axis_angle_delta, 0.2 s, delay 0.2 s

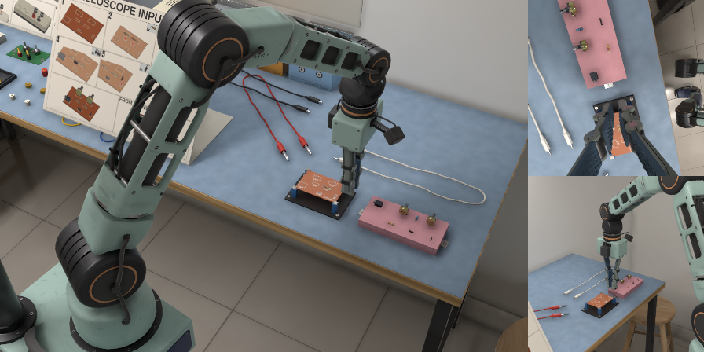R 518 -149 860, 0 -1 -100, -99 -12 0, 10. Base. Camera -314 -563 1752, 58 43 -69, 60 -80 -1

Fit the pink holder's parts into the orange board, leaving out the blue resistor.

position: -0.1 -7.8 -0.3; rotation: -0.99 0.12 -0.05 0.1
base: 0.0 0.0 0.0
